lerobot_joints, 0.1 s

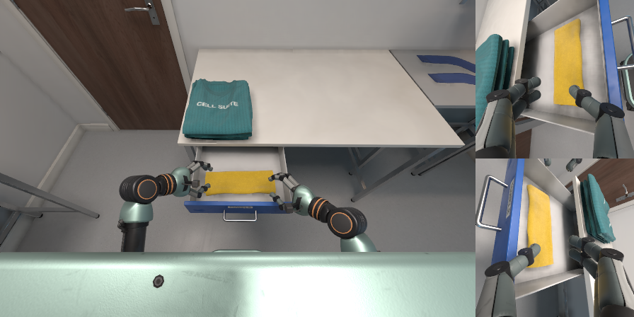R joints -36 13 135 49 -52 -19, 365 -125 832, 61 60 -52, 65 0 76, 44, tips 0 -31 146, 12 30 147, -12 30 147. L joints -20 2 132 36 -79 -7, 403 109 830, 47 -56 -68, -82 1 -57, 44, tips 0 31 146, 12 -29 147, -12 -30 147. Torso joints 662. Base. Head 0 58. Camera 120 0 1409, 53 0 -85, 0 -100 0
{"right_j1.pos": -36.4, "right_j2.pos": 12.9, "right_j3.pos": 135.0, "right_j4.pos": 49.1, "right_j5.pos": -51.8, "right_j6.pos": -19.2, "right_grip.pos": 35, "right_thumb_x.pos": 0.0, "right_thumb_y.pos": -31.2, "right_thumb_z.pos": 145.8, "right_index_x.pos": 11.5, "right_index_y.pos": 29.5, "right_index_z.pos": 146.8, "right_middle_x.pos": -11.5, "right_middle_y.pos": 29.7, "right_middle_z.pos": 146.7, "left_j1.pos": -19.9, "left_j2.pos": 1.5, "left_j3.pos": 131.8, "left_j4.pos": 35.9, "left_j5.pos": -78.8, "left_j6.pos": -7.1, "left_grip.pos": 35, "left_thumb_x.pos": 0.0, "left_thumb_y.pos": 31.2, "left_thumb_z.pos": 145.8, "left_index_x.pos": 11.5, "left_index_y.pos": -29.3, "left_index_z.pos": 147.0, "left_middle_x.pos": -11.5, "left_middle_y.pos": -29.7, "left_middle_z.pos": 146.6, "t1.pos": 661.8, "forward.pos": 0.0, "left.pos": 0.0, "turn_left.pos": 0.0, "pan.pos": 0.0, "tilt.pos": 57.9}

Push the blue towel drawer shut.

{"right_j1.pos": -40.9, "right_j2.pos": 13.6, "right_j3.pos": 135.2, "right_j4.pos": 53.4, "right_j5.pos": -46.5, "right_j6.pos": -25.3, "right_grip.pos": 35, "right_thumb_x.pos": 0.0, "right_thumb_y.pos": -31.3, "right_thumb_z.pos": 145.8, "right_index_x.pos": 11.5, "right_index_y.pos": 29.7, "right_index_z.pos": 146.8, "right_middle_x.pos": -11.5, "right_middle_y.pos": 29.6, "right_middle_z.pos": 146.7, "left_j1.pos": -19.9, "left_j2.pos": 1.5, "left_j3.pos": 131.8, "left_j4.pos": 35.9, "left_j5.pos": -78.8, "left_j6.pos": -7.1, "left_grip.pos": 34, "left_thumb_x.pos": 0.0, "left_thumb_y.pos": 31.4, "left_thumb_z.pos": 145.9, "left_index_x.pos": 11.5, "left_index_y.pos": -29.0, "left_index_z.pos": 146.9, "left_middle_x.pos": -11.5, "left_middle_y.pos": -29.6, "left_middle_z.pos": 146.6, "t1.pos": 661.8, "forward.pos": 0.0, "left.pos": 0.0, "turn_left.pos": 0.0, "pan.pos": -0.1, "tilt.pos": 57.9}
